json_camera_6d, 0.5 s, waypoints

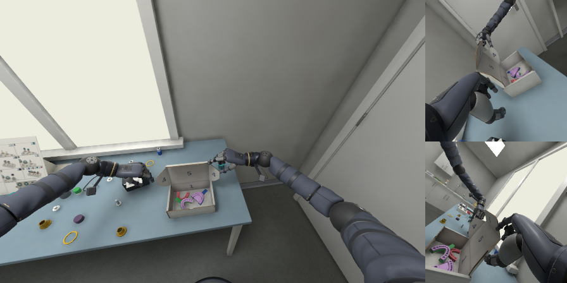R 15 118 654, -75 48 46, -66 -59 -46, 42, tips 16 7 124, 15 86 126, 6 43 74, -10 40 66, -21 39 60. L -308 190 658, 26 65 72, -93 36 2, 25, tips 15 -19 124, 15 -74 125, 7 -44 74, -10 -41 65, -21 -39 59. Base. Camera 722, 0 -76 -65
{"right": {"position": [0.015, 0.118, 0.654], "rotation": [-0.054, 0.650, -0.758, -0.663, -0.591, -0.460], "gripper": 0.042, "thumb": [0.016, 0.007, 0.124], "index": [0.015, 0.086, 0.126], "middle": [0.006, 0.043, 0.074], "ring": [-0.010, 0.040, 0.066], "little": [-0.021, 0.039, 0.060]}, "left": {"position": [-0.308, 0.190, 0.658], "rotation": [0.243, 0.673, -0.699, -0.935, 0.355, 0.017], "gripper": 0.025, "thumb": [0.015, -0.019, 0.124], "index": [0.015, -0.074, 0.125], "middle": [0.007, -0.044, 0.074], "ring": [-0.010, -0.041, 0.065], "little": [-0.021, -0.039, 0.059]}, "base": [0.000, 0.000, 0.000]}

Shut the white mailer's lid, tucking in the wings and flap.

{"right": {"position": [-0.012, 0.120, 0.649], "rotation": [-0.317, 0.616, -0.721, -0.658, -0.690, -0.300], "gripper": 0.042, "thumb": [0.016, 0.007, 0.124], "index": [0.015, 0.086, 0.125], "middle": [0.006, 0.043, 0.075], "ring": [-0.010, 0.040, 0.067], "little": [-0.021, 0.039, 0.060]}, "left": {"position": [-0.249, 0.180, 0.653], "rotation": [0.176, 0.634, -0.753, -0.891, 0.427, 0.151], "gripper": 0.026, "thumb": [0.016, -0.018, 0.124], "index": [0.015, -0.076, 0.125], "middle": [0.007, -0.044, 0.074], "ring": [-0.010, -0.041, 0.065], "little": [-0.021, -0.039, 0.059]}, "base": [0.000, 0.000, 0.000]}
